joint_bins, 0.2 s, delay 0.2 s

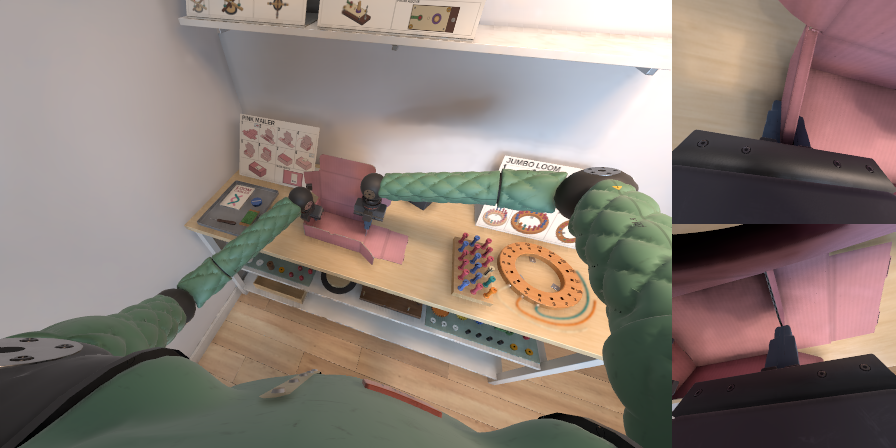R joints 76 28 -105 97 73 -70 86, 728 -33 80, 1 0 -100, -23 -97 0, 0. L joints 23 29 -35 98 27 -77 22, 790 200 25, 40 -9 -91, -23 -97 -1, 9. Torso joints 846. Head 8 50. Camera 134 11 800, 63 9 -77, 14 -99 0

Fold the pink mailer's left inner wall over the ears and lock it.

132 132 131 140 129 122 135 0 128 128 129 132 127 125 130 18 128 128 128
